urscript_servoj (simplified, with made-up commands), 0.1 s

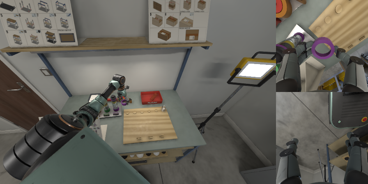R joints -25 3 45 1 -12 -87, 74 -278 641, 14 -4 -99, 5 100 -4, 126, tips 0 -75 146, 12 74 147, -12 74 147. L joints 19 38 83 42 -104 81, 491 460 1070, 0 -9 -100, -9 -99 9, 50, tips 0 38 145, 12 -30 147, -12 -30 146. Torso joints 933. Base. Head 35 43. Camera 119 49 1699, 60 42 -69, 57 -82 0
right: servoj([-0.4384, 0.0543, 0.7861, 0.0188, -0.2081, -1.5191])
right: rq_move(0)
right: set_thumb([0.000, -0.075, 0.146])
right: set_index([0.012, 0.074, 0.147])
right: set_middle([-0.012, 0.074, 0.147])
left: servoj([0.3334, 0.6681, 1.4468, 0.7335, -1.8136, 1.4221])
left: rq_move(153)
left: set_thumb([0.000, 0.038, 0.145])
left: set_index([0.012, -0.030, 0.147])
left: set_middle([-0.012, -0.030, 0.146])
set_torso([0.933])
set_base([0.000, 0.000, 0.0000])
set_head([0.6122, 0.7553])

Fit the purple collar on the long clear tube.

left: servoj([0.3885, 0.7900, 1.3702, 0.8593, -1.8401, 1.3634])
left: rq_move(183)
left: set_thumb([0.000, 0.010, 0.137])
left: set_index([0.012, -0.007, 0.140])
left: set_middle([-0.012, -0.006, 0.140])
set_base([0.000, 0.000, 0.0004])
set_head([0.6101, 0.7553])
